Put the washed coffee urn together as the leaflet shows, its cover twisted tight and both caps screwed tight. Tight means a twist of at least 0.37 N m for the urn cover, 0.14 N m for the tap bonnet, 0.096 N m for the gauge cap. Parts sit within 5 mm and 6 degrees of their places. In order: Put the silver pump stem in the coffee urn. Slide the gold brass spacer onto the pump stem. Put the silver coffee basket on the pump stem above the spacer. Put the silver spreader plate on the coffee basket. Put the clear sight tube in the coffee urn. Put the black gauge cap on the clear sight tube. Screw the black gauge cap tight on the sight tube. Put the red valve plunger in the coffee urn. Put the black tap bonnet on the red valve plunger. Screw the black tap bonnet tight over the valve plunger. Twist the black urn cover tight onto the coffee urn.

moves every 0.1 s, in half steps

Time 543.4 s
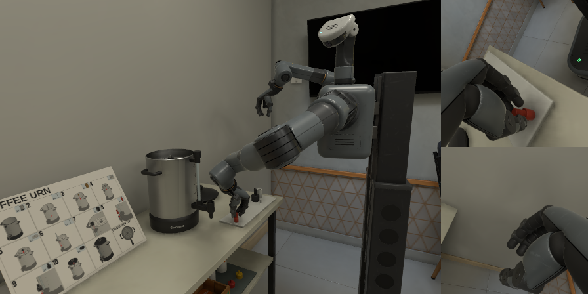C512 R556535627500600500434500575030t516523624i526570625m506570625r487540566e658500632 L512621517480595523423500436011t517467624i525440625m506440625r487460567e534536420

Lt500495500i499506500m500506500
Lt500495500i499506500m500506500
Lt500498499i500502499m500502499
Lt501493498i500503499m500502498r500500498
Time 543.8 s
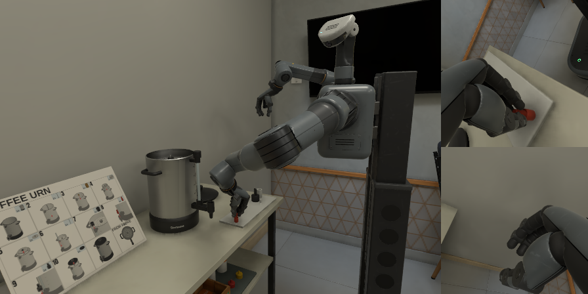C512 R556535627500600500434500575030t516523624i526570625m506570625r487540566e658500632 L512621517480595523423500436005t517465625i524444625m506444626r487460567e534536420

Lr500500497
Lt501492498i500504499m500504499
L502494499r500500497
L502482499
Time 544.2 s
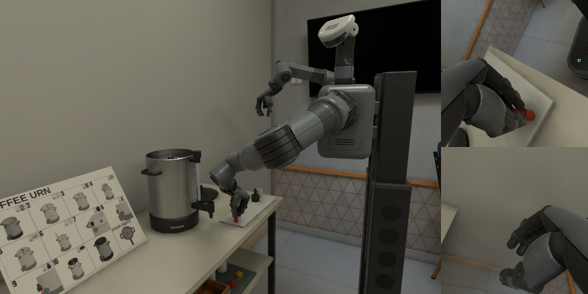C512 R556535627500600500434500575030t516523624i526570625m506570625r487540566e658500632 L512621517480595523423500436004t517464624i524444625m506444626r487460564e534536420

L500462500t500493498m500504498r500500497
L499442498
L490418488501500497500
L477398479500500496500r500499499
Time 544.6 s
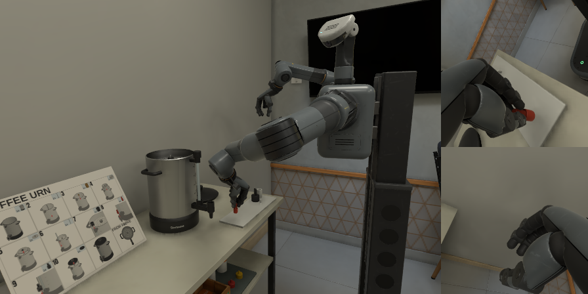C512 R556535627500600500434500575030t516523624i526570625m506570625r487540566e658500632 L511608516481595524423500436004t517464624i524444625m506444625r487460561e536530417

L454398465497500495500
L433414455497500495500
L422446455498500494500e496476500
L425476460
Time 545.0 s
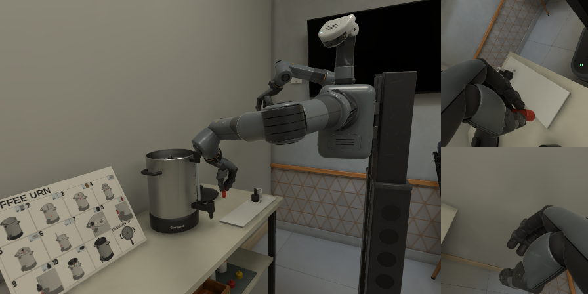C512 R557535627500600500434500575030t516523624i526570625m506570625r487540566e658500632 L499590507484596522423502436004t517464624i524444625m506444625r487459560e536521416

L445494473
L470500486
L490502495
hold
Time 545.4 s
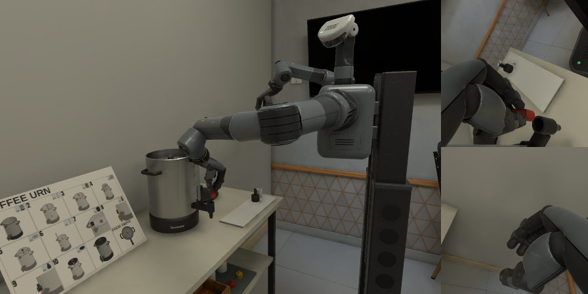C512 R556535627500600500434500575030t516523624i526570625m506570625r487540566e658500632 L491589503485596522423503436004t517464624i524444625m506444625r487459560e535522417

L500500500
hold
hold
L497500499
L493502500498500501500
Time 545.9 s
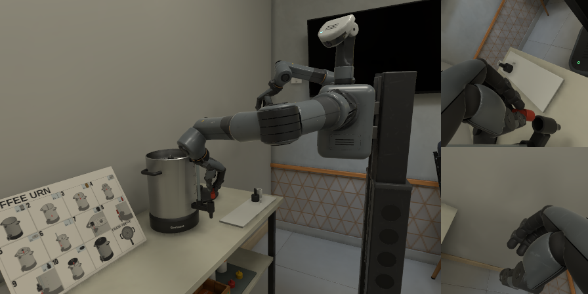C512 R556535627500600500434500575030t516523624i526570625m506570625r487540566e658500632 L491590503485596522423503436004t517464624i524444625m506444625r487459560e535522417

L488506500
L487512499
L492516498
L497518499
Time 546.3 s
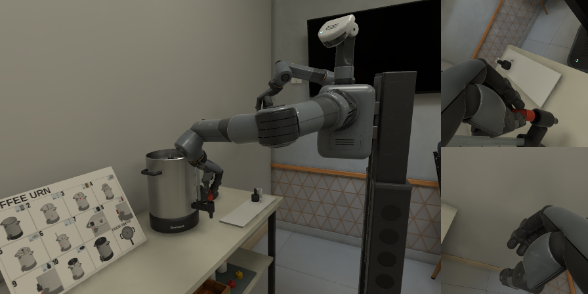C512 R556535627500600500434500575030t516523624i526570625m506570625r487540566e658500632 L488592503484596521423502436004t517464624i524444625m506444625r487459560e534524418

L500518500
L500518500
L500520500
L500520500
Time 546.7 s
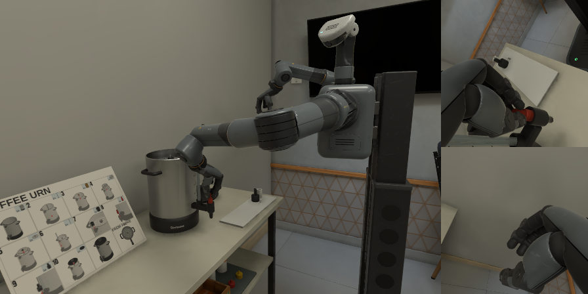C512 R556535627500600500434500575030t516523624i526570625m506570625r487540566e658500632 L488596503484596521423502436004t517464624i524444625m506444625r487459560e533526419

L500516500
L500510500
hold
L502502499
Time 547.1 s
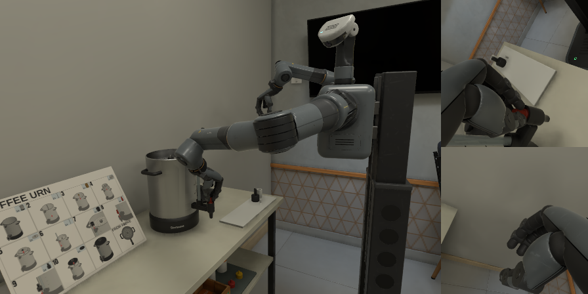C512 R556535627500600500434500575030t516523624i526570625m506570625r487540566e658500632 L488599503484596521423502436004t517464624i524444625m506444625r487459560e533527419

hold
L500500500
Lt500495499i500503499m500503499
Lt500498500i500501500m500501500
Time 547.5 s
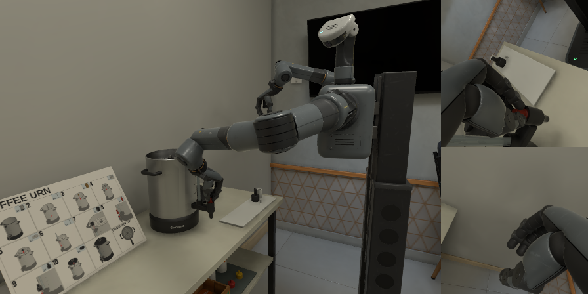C512 R556535627500600500434500575030t516523624i526570625m506570625r487540566e658500632 L488599503484596521423502436004t517464624i524444625m506444625r487459560e533527419

Lt500501500i500499500m500499500
L500500500500502500500t500501500i500499500m500499500
Lt500502500i500498500m500498500
Lt500502500i500497500m500497500
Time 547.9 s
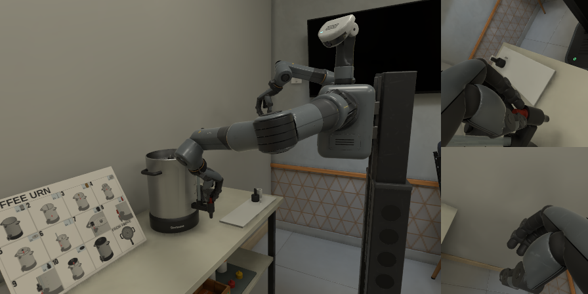C512 R556535627500600500434500575030t516523624i526570625m506570625r487540566e658500632 L488599503484596522423502436008t517466624i524442625m506442626r487459560e533527419

L500498500t500505499i501493499m500493499r500500501
L500492500t500509499i501489499m500490499r500501504
L503482501t500514499i501486499m500486499r500501505
L506466501500496500500t500517500i502484500m500484500r500501505
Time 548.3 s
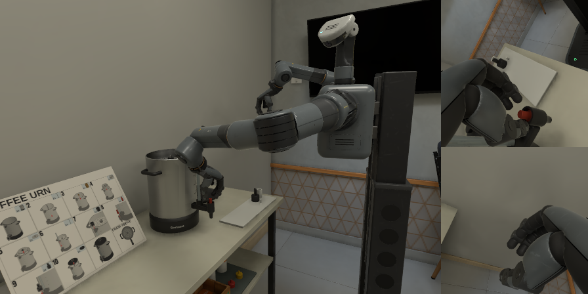C512 R556535627500600500434500575030t516523624i526570625m506570625r487540566e658500632 L489596503484596521423502436031t517477623i526430624m506429625r487460564e533526419

L511450507500488500500t500514500i501486500m500486500
L534442528501472502500t500508500e522452474
L557446549503460505500i500496500
L559472567503454505500m500499500
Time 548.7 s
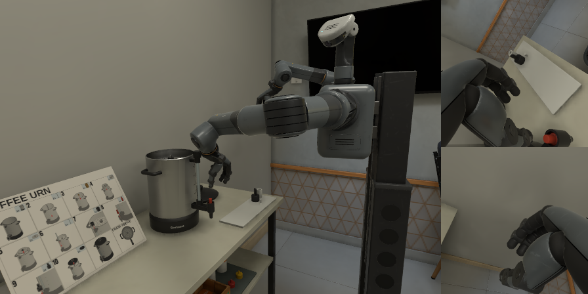C512 R556535627500600500434500575030t516523624i526570625m506570625r487540566e658500632 L497585511477596518440500420053t517488624i527418624m506418625r487460566e538517414

L549500580503452505500
L538514582504454507500
L533518574504458507500
L531522568503462505500
